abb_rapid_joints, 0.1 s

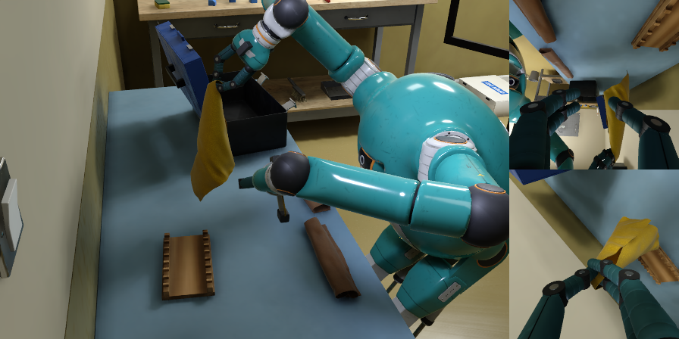R joints 162 44 -85 92 89 -107 -59, 530 -41 353, 63 -29 -72, -45 62 -64, 0, tips 0 -3 145, 12 -1 146, -12 3 148. L joints 126 99 -86 110 -25 60 24, 467 165 205, -1 -82 -57, 100 -2 1, 40, tips 0 29 145, 12 -28 146, -12 -28 146. Torso joints 337. Base. Camera 688 1076 788, -18 -84 -51, -98 21 0
T_ROB_R: MoveAbsJ [161.8,44.3,-84.7,91.6,89.3,-107.1,-59.0], vmax, fine, tool0;
T_ROB_R: g_MoveTo 0.0;
T_ROB_R: Set_thumb [0.0,-2.6,144.6];
T_ROB_R: Set_index [11.5,-1.2,145.9];
T_ROB_R: Set_middle [-11.5,3.2,148.0];
T_ROB_L: MoveAbsJ [126.1,98.8,-85.9,109.8,-25.0,60.3,23.8], vmax, fine, tool0;
T_ROB_L: g_MoveTo 40.0;
T_ROB_L: Set_thumb [0.0,29.2,145.3];
T_ROB_L: Set_index [11.5,-27.9,146.4];
T_ROB_L: Set_middle [-11.5,-28.0,146.4];
Set_torso [336.6];
Set_base [0.0,0.0,0.0];

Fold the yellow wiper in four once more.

T_ROB_R: MoveAbsJ [162.1,43.4,-85.1,90.1,89.9,-108.1,-50.3], vmax, fine, tool0;
T_ROB_R: Set_thumb [0.0,17.1,132.5];
T_ROB_R: Set_index [11.5,-16.1,137.1];
T_ROB_R: Set_middle [-11.5,-16.5,137.0];
T_ROB_L: MoveAbsJ [126.2,98.8,-85.9,109.8,-25.0,60.3,23.8], vmax, fine, tool0;
T_ROB_L: g_MoveTo 40.3;
T_ROB_L: Set_thumb [0.0,29.0,145.9];
T_ROB_L: Set_index [11.5,-27.8,146.4];
T_ROB_L: Set_middle [-11.5,-28.3,146.5];
